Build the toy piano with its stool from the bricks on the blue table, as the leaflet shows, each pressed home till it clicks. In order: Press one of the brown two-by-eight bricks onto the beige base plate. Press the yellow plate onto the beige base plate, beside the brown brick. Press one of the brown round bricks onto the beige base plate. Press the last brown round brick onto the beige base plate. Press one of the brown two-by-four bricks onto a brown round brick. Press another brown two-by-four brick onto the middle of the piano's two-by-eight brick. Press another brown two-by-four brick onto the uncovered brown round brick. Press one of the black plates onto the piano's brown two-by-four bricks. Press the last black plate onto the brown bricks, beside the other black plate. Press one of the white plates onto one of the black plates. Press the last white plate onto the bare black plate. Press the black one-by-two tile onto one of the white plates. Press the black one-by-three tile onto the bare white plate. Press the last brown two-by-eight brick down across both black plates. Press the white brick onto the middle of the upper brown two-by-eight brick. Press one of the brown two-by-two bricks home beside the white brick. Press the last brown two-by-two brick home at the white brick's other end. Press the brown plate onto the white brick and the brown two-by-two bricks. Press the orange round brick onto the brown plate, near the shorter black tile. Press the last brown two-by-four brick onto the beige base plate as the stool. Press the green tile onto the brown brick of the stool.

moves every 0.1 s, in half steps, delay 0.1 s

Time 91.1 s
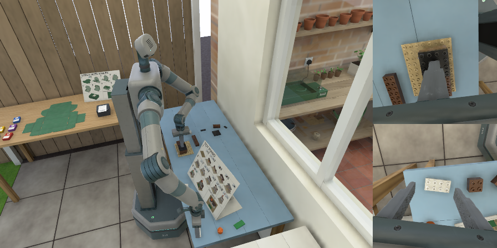C537 R496829436500600500499500600082e457687427 L471825608500600500403500475000e495750689

L498528500
L498534502
L498536502
L498532502
hold
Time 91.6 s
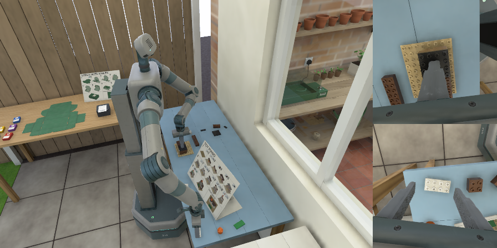C537 R496829436500600500499500600082e457687427 L471826608500600500403500475000e494750689

hold
hold
L503500505e509494502
L513470514500500500540
L542458535500500500540
L572454557500500500540
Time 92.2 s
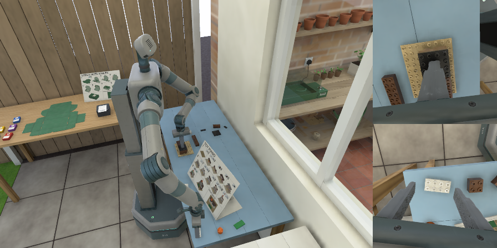C537 R496829436500600500499500600082e457687426 L473825609500600500403500475019e497747691

L597472579500500500540
L611486588498500500538
L620496592e509412588
L623502594e505416578
L625504594
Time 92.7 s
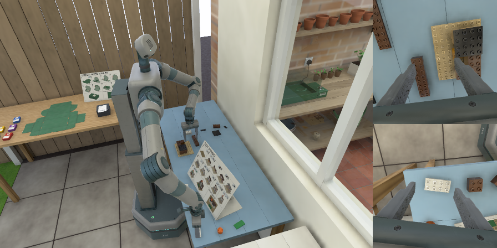C537 R496829436500600500499500600082e457687426 L494820625500600500403500475082e500730709

L623506594
L623506596
L623508596
L623510596500498498500
L622514592e507464515
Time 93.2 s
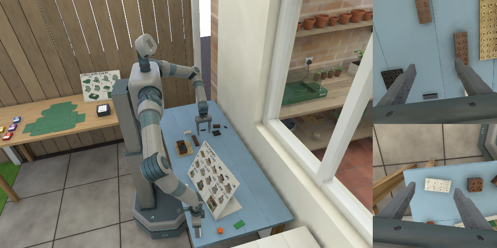C537 R496829436500600500499500600082e457687426 L521822645499600500403499475082e499718720

L613520586
L599524576
L570528557
L544528536
L520520518
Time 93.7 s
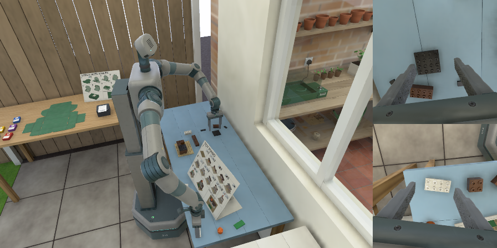C537 R496829436500600500499500600082e457687427 L541826660499600499403499474082e500714720

hold
hold
hold
L498520500
L498538502502502500500
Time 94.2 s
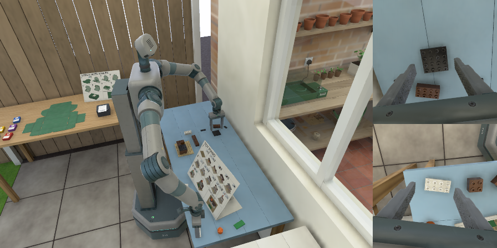C537 R496829436500600500499500600082e457687427 L544829662500600499403500474082e500716720

L498550502
L498544502
L498534502
L498524500
L498516502
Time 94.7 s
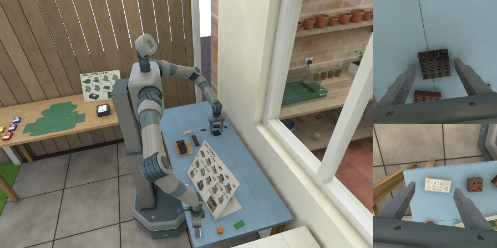C537 R496829436500600500499500600082e457687427 L544838662500600500403500475082e500721716

L498510502500500500460
L498506500500500500460
L498502500498500500460
L498500500500500500490
L496498501500500500490
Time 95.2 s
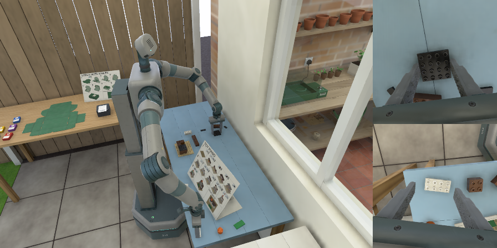C537 R496829436500600500499500600082e457687427 L544840662500600500403500475063e500722715

L492482500500500500490
L480464494e499478516
L448446476e493474526
L410444457e487480527
L380448440e480494524
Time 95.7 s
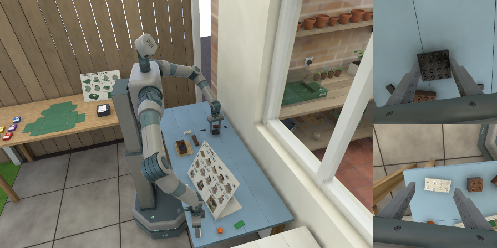C537 R496829436500600500499500600082e457687426 L537833659500600500403500475063e499719719

L362456433e479508516
L355462429e481522506
L353468429e483532495
L353470429e487540484
L353472429e489548476
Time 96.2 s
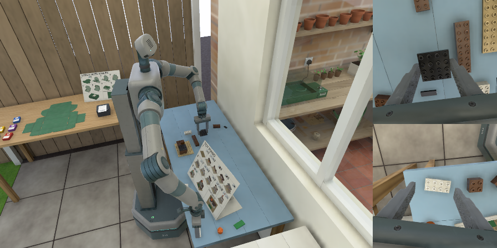C537 R496829436500600500499500600082e457687426 L511825645500600500403500475063e495721721

L353472427e491558465
L355474427e491568453
L362480431e489574445
L373486437e486574440
L396500449e483568444
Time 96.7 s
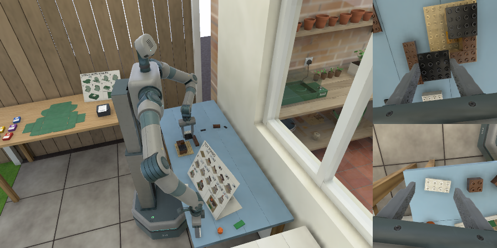C537 R496829436500600500499500600082e457687427 L481820630500600500403500475063e492734714

L419514461e480558453
L449524478e482540469
L473526489e487524484
L489520498e493510495
hold
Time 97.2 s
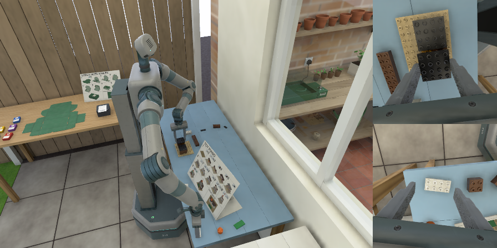C537 R496829436500600500499500600082e457687427 L467823623500600500403500475063e488745705

hold
hold
L499506504
L499512504
L499516506
L498514502
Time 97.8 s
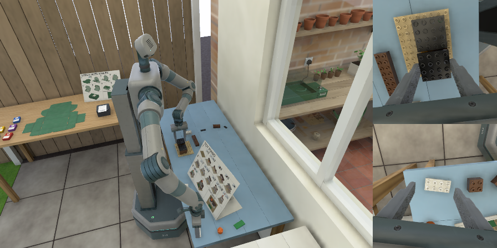C537 R496829436500600500499500600082e457687427 L467826624500600500403500475063e487746705

hold
L498504498
L500504498
L500506498
L500508500
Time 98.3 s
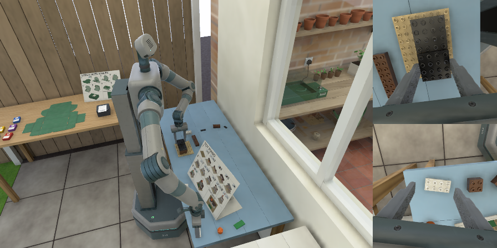C537 R496829436500600500499500600082e457687427 L467827623500600500403500475063e487746705

L498506502
L498504502
L498502502
hold
L498500502
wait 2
L498500502500500500511
hold
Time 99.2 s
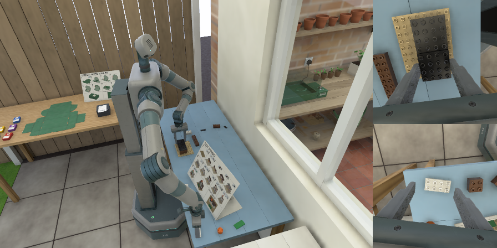C537 R496829436500600500499500600082e457687427 L467828623500600500403500475074e487747705

L498500500
hold
L498498500
L498488500
L498478502
L498478502
L498486502
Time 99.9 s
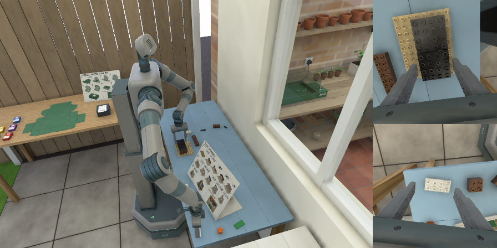C537 R496829436500600500499500600082e457687427 L467826623500600500403500475074e487746705

hold
hold
hold
L498498500500500500460
L498500500500500500460
L498500500500500500460
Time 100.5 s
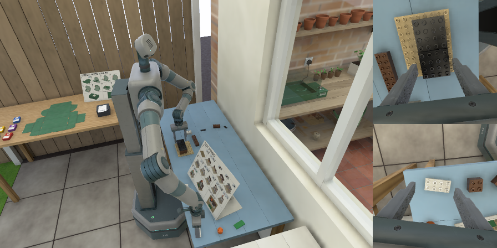C537 R496829436500600500499500600082e457687427 L467824623499600500403500475050e488746705

L498500502500500498465
hold
hold
L498504502
L498512500
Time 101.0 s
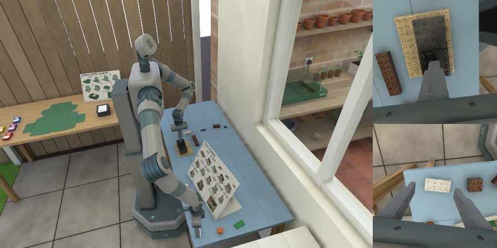C537 R496829436500600500499500600082e457687427 L467825623500600500403500475000e487746705

L498524500
L498532500
L498536502
L498536502
hold
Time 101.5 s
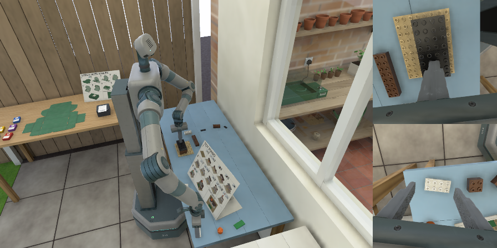C537 R496829436500600500499500600082e457687427 L467826623500600500403500475000e487747705

hold
hold
hold
R502516510500496500500 L498516502e504500497
R503534516 L498502502
R503546518500494500500 L498500502
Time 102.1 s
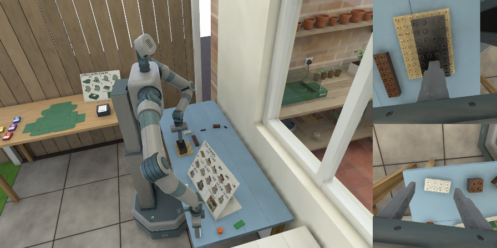C537 R496831437500600500498500600082e457687427 L467826623500600500403500475000e487746705

R500540510e533530512
R496530503 L498500500500500500500
R496522503
R498514500
R498510502500500500460
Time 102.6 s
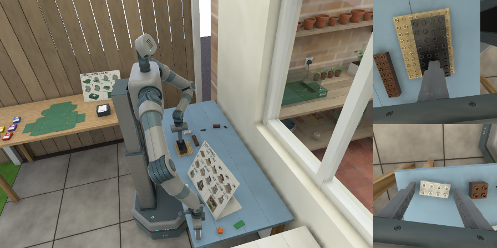C537 R497839438500600500496500600082e463694429 L467826623500600500403500475000e487746704

R500504500500500500460
R498502500500500500460
R498500500500500500490
R498496502500500500490 L498496502
R497480507500500500490 L505482507500496500500
R495458517 L519466515500490500540
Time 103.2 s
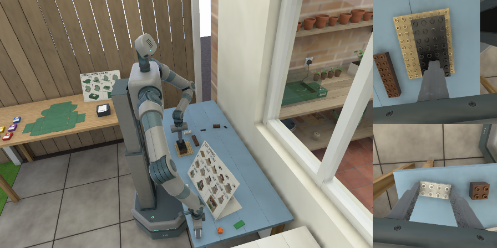C537 R497839438500600500496500600063e464694429 L467826623500600500403500475000e487746705

R490438553 L554460534500474500540
R486432594500498500500 L589466556500458500540
R481442632500496500500 L621480576500442500522e495432578
R479456653500494500500 L635492583500430500500e489432578
R479472663502494500500 L643498586500422498500e485442566
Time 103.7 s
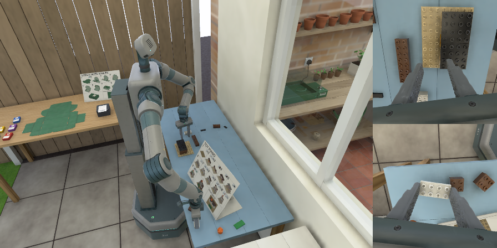C537 R494828454500600499494500600063e459689427 L483820633500600500413500451050e487735717

R478482667502494500500 L643502586500416498500e482452554
R478488665502494500500 L643504586500412498500e484462542
R478488667500494500500 L643506586500408498500e490470531
R478486667500494500500e578578544 L643504586500406498500
R478486667500494500500e586586554 L644506588500406498500
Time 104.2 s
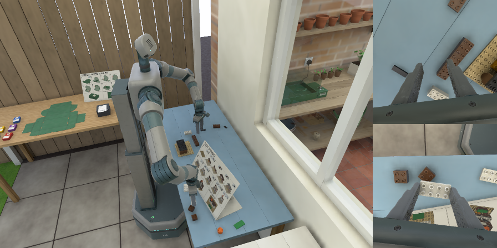C537 R491825485500600500490500600063e467697431 L511821649499600500453500412050e485728725

R478488667500494500500e590594566 L644504588500410498500
R476488666500494500500e591602580 L644506588500412498500
R476488666500492502500e590608596 L643508586502416498500
R476488666502492500500e587610611 L639510585502420498500
R478488667502492500500e586610628 L632516580502432498500
